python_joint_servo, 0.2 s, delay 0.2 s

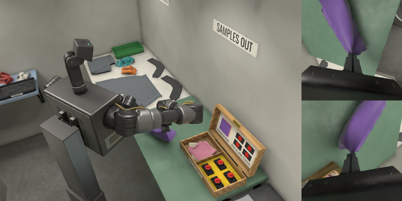R joints 71 27 -105 107 -58 -44 26, 502 -143 110, 39 10 -91, 64 68 35, 2. L joints 14 -7 -13 100 -67 -93 -53, 498 63 111, 40 -11 -91, -66 65 -36, 2. Torso joints 925. Base. Camera -519 -956 1376, 58 53 -61, 61 -78 -9
right.servo_j([1.238, 0.469, -1.827, 1.859, -1.010, -0.761, 0.451])
right.gripper.move(0.002)
left.servo_j([0.240, -0.114, -0.224, 1.753, -1.162, -1.618, -0.924])
left.gripper.move(0.002)
torso.move(0.925)
base.move(0.000, 0.000, 0.000)

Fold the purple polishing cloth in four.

right.servo_j([1.239, 0.432, -1.809, 1.696, -0.991, -0.613, 0.350])
right.gripper.move(0.000)
left.servo_j([0.310, -0.138, -0.166, 1.602, -1.139, -1.622, -0.966])
left.gripper.move(0.000)
